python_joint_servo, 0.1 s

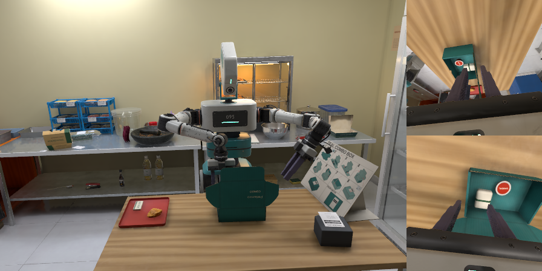R joints 98 24 -105 92 87 -74 71, 520 -86 117, 18 0 -98, 3 100 1, 67. L joints 91 36 -81 55 117 -88 -72, 595 194 231, -2 -55 -83, 100 -3 0, 33. Torso joints 391. Base. Camera 1769 -197 768, -96 2 -27, 3 100 -3
right.servo_j([1.714, 0.419, -1.836, 1.611, 1.526, -1.288, 1.235])
right.gripper.move(0.067)
left.servo_j([1.593, 0.634, -1.417, 0.954, 2.046, -1.541, -1.251])
left.gripper.move(0.033)
torso.move(0.391)
base.move(0.000, 0.000, 0.000)

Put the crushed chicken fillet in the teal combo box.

right.servo_j([1.737, 0.610, -1.847, 1.733, 1.520, -1.297, 1.162])
left.servo_j([1.592, 0.635, -1.418, 0.956, 2.045, -1.539, -1.251])
torso.move(0.392)
